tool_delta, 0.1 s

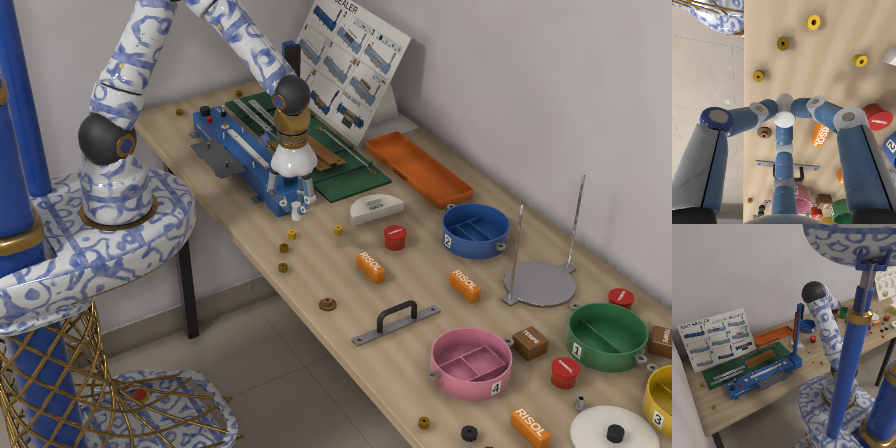R -85 1100 1620, 1 100 0, 98 -1 19, 16, tips 0 -15 146, 15 8 146, -13 8 146. Base. Camera 1245, 0 58 82, 100 0 0

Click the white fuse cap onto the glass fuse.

R546476498501500500485t500508496i491495495m510494495 B500500500
